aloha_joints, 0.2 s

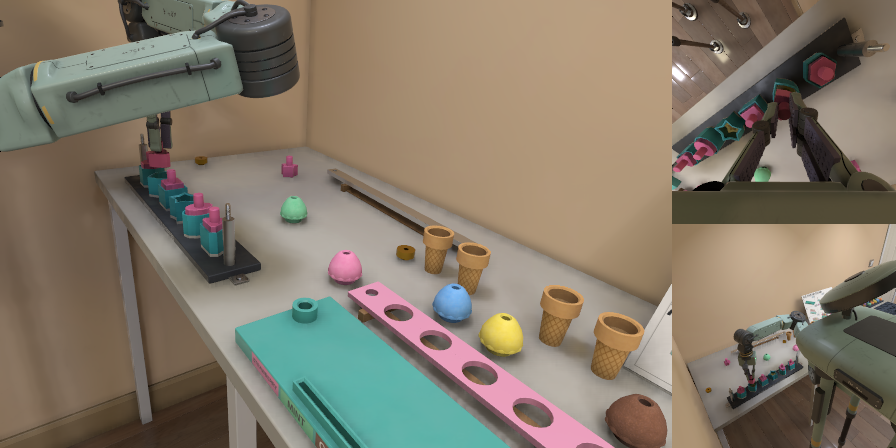R joints 26 102 -74 125 -70 96 -43, 514 234 127, -1 -1 -100, 57 82 -1, 13. Torso joints 618. Base. Camera 265 -695 370, 55 73 -41, 81 -58 6
[0.448, 1.788, -1.285, 2.176, -1.223, 1.680, -0.759, 0.11, 0.618, 0.000, 0.000, 0.000]

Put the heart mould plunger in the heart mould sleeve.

[0.446, 1.780, -1.300, 2.185, -1.237, 1.669, -0.752, 0.00, 0.618, 0.000, 0.000, 0.000]
